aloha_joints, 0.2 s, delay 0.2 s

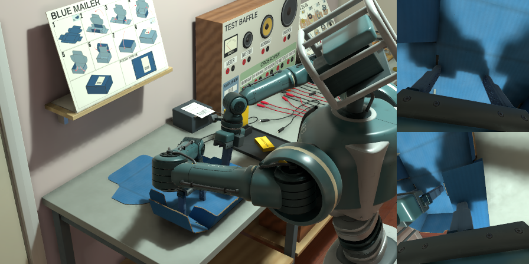R joints 90 37 -104 99 96 -65 58, 455 -100 898, -1 24 -97, 3 -97 -24, 0. L joints 82 15 -107 79 85 -70 67, 479 40 815, 0 0 -100, 0 -100 0, 90. Torso joints 398. Base. Camera -376 1104 1858, 53 -68 -50, -79 -61 -1
[1.429, 0.259, -1.864, 1.385, 1.492, -1.226, 1.163, 0.81, 1.578, 0.643, -1.817, 1.732, 1.676, -1.130, 1.013, 0.00, 0.398, 0.000, 0.000, 0.000]

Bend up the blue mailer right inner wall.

[1.403, 0.244, -1.879, 1.352, 1.480, -1.207, 1.155, 0.82, 1.639, 0.690, -1.809, 1.748, 1.704, -1.227, 0.987, 0.00, 0.396, 0.000, 0.000, 0.000]
